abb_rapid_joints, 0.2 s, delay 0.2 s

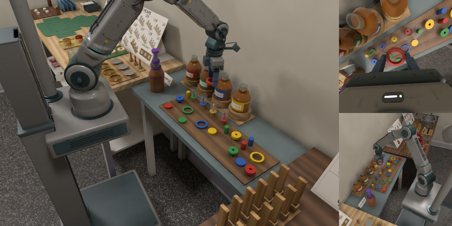R joints 24 35 21 100 -16 48 22, 574 -76 215, 1 -1 -100, -29 -96 0, 55. Torso joints 552. Base. Camera -25 -903 816, 34 72 -61, 90 -44 -2
MoveAbsJ [23.9,34.5,21.0,100.5,-16.4,47.6,21.5], vmax, fine, tool0;
g_MoveTo 54.6;
Set_torso [552.5];
Set_base [0.0,0.0,0.0];

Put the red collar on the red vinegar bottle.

MoveAbsJ [13.9,36.4,22.6,95.5,-17.2,51.3,24.7], vmax, fine, tool0;
g_MoveTo 44.7;
Set_base [0.1,0.0,0.0];
